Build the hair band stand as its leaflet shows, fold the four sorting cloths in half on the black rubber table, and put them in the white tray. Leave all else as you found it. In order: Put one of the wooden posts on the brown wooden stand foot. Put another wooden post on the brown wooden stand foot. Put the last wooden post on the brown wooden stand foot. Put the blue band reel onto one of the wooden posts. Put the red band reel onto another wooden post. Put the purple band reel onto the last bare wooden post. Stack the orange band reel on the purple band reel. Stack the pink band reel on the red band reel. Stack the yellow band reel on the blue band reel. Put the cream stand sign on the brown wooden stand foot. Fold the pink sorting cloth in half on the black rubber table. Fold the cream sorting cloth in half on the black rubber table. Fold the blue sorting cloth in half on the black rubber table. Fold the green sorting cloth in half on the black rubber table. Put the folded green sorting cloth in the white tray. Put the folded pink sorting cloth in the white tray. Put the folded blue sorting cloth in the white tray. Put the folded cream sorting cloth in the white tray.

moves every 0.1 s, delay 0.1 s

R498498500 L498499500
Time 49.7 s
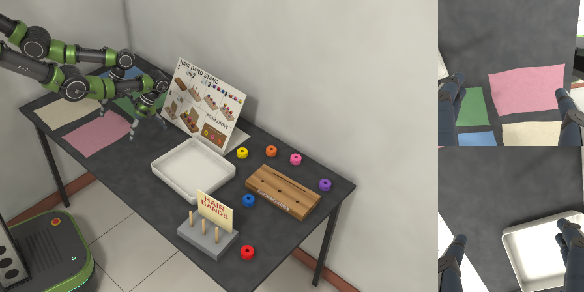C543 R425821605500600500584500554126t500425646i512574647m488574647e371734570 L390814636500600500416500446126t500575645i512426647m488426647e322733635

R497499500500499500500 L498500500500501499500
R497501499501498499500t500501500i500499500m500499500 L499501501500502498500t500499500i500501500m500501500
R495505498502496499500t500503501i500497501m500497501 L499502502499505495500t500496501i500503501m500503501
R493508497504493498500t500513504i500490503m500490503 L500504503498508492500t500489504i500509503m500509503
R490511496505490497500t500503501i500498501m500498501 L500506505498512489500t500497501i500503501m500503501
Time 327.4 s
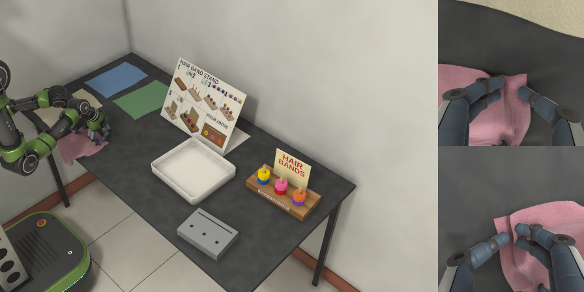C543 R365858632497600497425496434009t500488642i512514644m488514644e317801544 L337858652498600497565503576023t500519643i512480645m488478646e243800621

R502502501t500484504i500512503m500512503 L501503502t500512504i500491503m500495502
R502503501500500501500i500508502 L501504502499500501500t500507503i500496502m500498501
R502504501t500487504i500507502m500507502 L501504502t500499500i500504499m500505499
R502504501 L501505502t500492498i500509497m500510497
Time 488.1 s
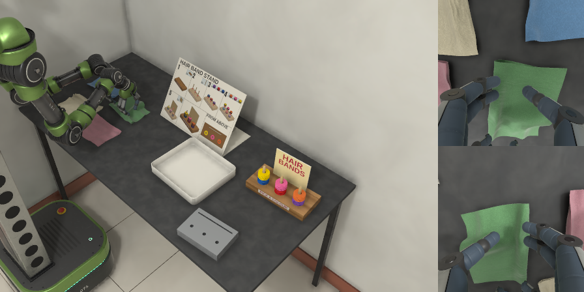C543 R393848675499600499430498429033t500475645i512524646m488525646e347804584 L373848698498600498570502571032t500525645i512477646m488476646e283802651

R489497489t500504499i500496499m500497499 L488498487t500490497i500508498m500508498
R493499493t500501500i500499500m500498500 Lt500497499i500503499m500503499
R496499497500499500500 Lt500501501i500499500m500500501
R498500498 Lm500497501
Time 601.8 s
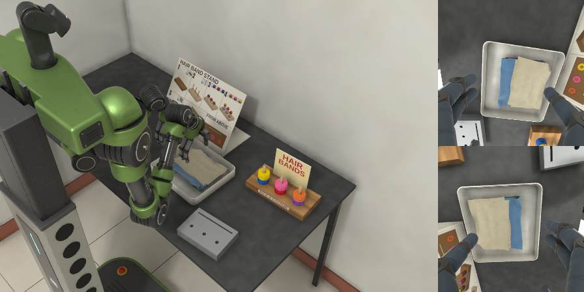C543 R477811567500600500432500426099t500442645i512558646m488557646e441805487 L451812591500600500567500574098t500559646i512443647m488443647e373804553

hold
hold
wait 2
B493500500
B481500500
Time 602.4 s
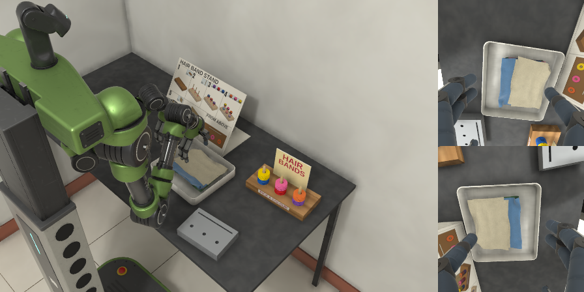C543 R476811567500600500432500426100t500441645i512558647m488558647e441805487 L451811591500600500567500574099t500559646i512443647m488443647e372804553

R498498498 B468500500
B456500500
B446500500
B440500501
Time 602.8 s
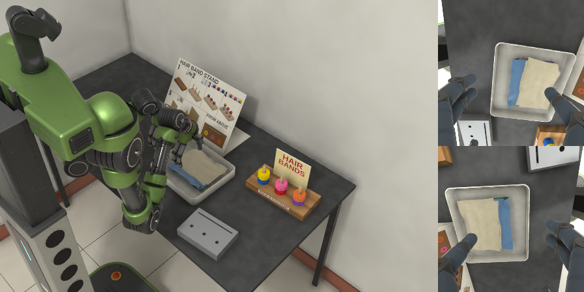C543 R469811558500600499432500426100t500441645i512558647m488558647e433805478 L443811582500600500567500574099t500559646i512443647m488443647e364804544

B437500501
B437500500
B439500500
L500500500 B444500500
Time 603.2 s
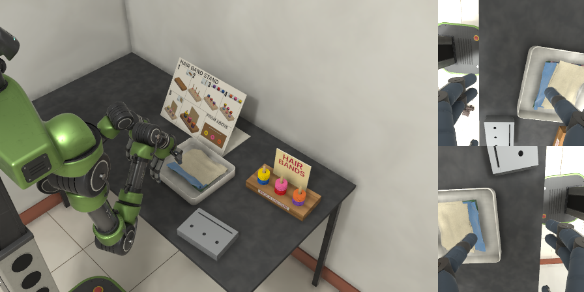C543 R450811538500600500432500426100t500441645i512558647m488558647e415805459 L425811562500600500567500574099t500559646i512443647m488443647e346804524

B452500500
B463500500
B476500500
B489500500
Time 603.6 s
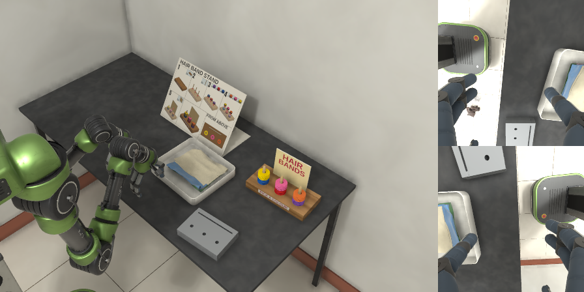C543 R436811522501600500432500426100t500441645i512558647m488558647e401805444 L410811546501600500567499574099t500559646i512443647m488443647e332804509

hold
hold
hold
hold
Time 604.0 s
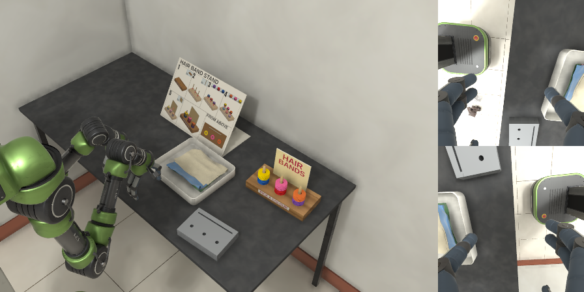C543 R435811521500600500432500426100t500441645i512558647m488558647e399805442 L409811545500600500567500574099t500559646i512443647m488443647e330804507

hold
hold
hold
hold
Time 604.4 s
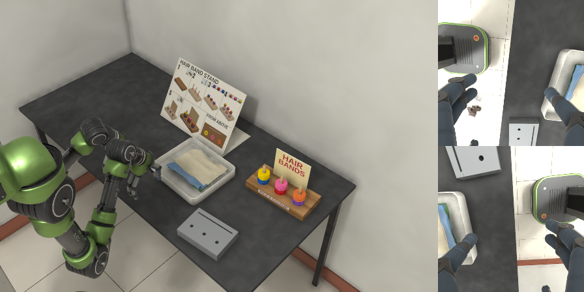C543 R434811520500600500432500426100t500441645i512558647m488558647e399805441 L409811544501600500567499574099t500559646i512443647m488443647e330804507

hold
hold
hold
hold
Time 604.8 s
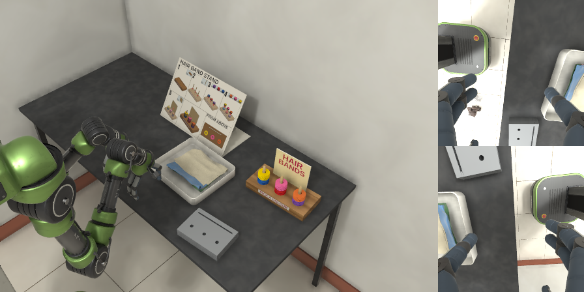C543 R435811521500600500432500426100t500441645i512558647m488558647e399805441 L409811545500600500567500574099t500559646i512443647m488443647e330804507

hold
hold
hold
hold
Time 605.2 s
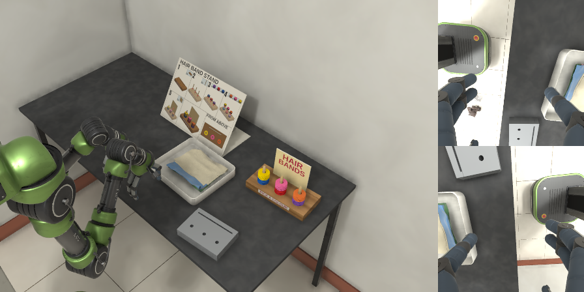C543 R434811521500600500432500426100t500441645i512558647m488558647e399805441 L409811544500600500567500574099t500559646i512443647m488443647e330804507

hold
hold
hold
hold
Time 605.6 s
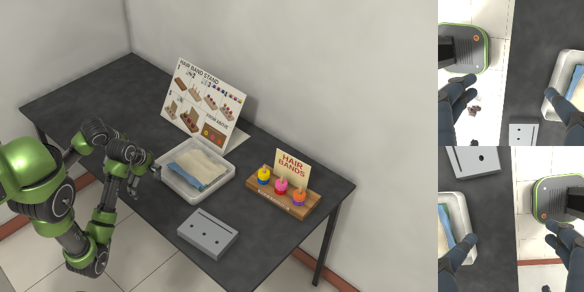C543 R434811521500600500432500426100t500441645i512558647m488558647e399805441 L409811544500600500567500574099t500559646i512443647m488443647e330804507

hold
hold
hold
hold
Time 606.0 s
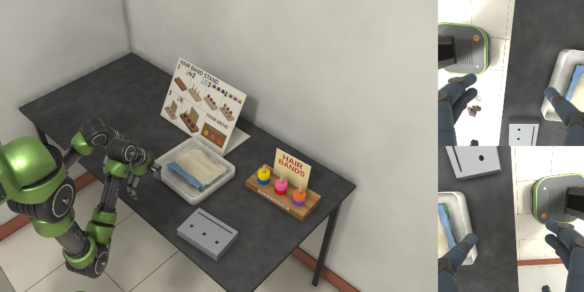C543 R434811521500600500432500426100t500441645i512558647m488558647e399805441 L409811544500600500567500574099t500559646i512443647m488443647e330804507

done
